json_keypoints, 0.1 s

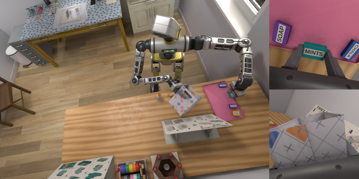R 461 123 157, 75 66 6, 46 -58 67, 80. L 401 471 54, 0 0 -100, -96 -27 0, 48. Base. Camera 894 -71 1178, -42 -17 -89, -7 98 -16
{"right": {"points": [371.4, 44.1, 149.8, 438.3, 152.5, 123.7, 484.2, 93.9, 190.8]}, "left": {"points": [401.0, 471.4, 173.6, 368.2, 462.2, 53.6, 433.4, 480.3, 53.5]}, "base": [0.0, 0.0, 0.000]}

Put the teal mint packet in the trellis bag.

{"right": {"points": [371.4, 43.9, 150.0, 438.7, 151.8, 124.7, 483.7, 94.5, 190.5]}, "left": {"points": [400.2, 465.7, 186.5, 370.5, 454.0, 66.3, 433.5, 472.7, 66.9]}, "base": [-0.2, 0.0, 0.000]}
